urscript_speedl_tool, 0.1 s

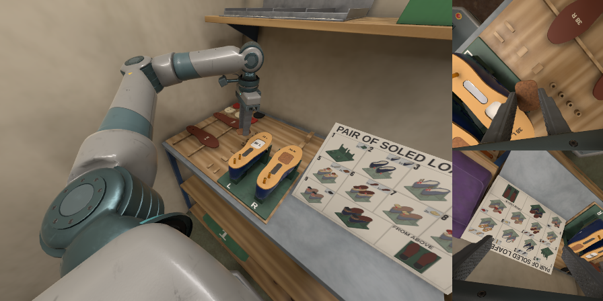R 406 151 31, 14 84 52, -97 0 26, 128. L 73 367 511, 0 100 0, -23 0 97, 39. Base. Camera 539, 0 69 72, 100 0 0

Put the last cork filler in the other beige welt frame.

speedl(in_tool([0.000, 0.000, 0.000, 0.00, 0.00, 0.00]), a=5) # right
rq_move(0) # right
speedl(in_tool([-0.048, -0.087, -0.017, 0.01, 0.00, -0.65]), a=5) # left
rq_move(185) # left
set_base([0.000, 0.000, 0.00])
